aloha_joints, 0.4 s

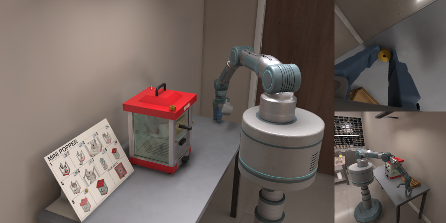R joints 39 84 53 0 42 -99, 572 -435 16, 0 0 -100, -87 49 0, 28. Torso joints 310. Base. Camera -487 1380 959, 59 -71 -39, -77 -64 0
[0.677, 1.473, 0.926, 0.002, 0.737, -1.733, 0.31, 0.310, 0.000, 0.000, 0.000]

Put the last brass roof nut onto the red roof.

[0.678, 1.431, 0.961, 0.005, 0.747, -1.735, 0.00, 0.310, 0.000, 0.000, 0.000]
